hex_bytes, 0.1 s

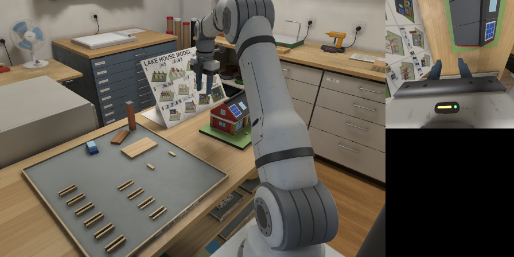R 46 405 963, 0 100 0, 71 0 -70, 41. Base. Camera 585, 0 52 85, 100 -1 0

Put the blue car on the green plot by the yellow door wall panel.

6EA78A8227F77F8820977800800800
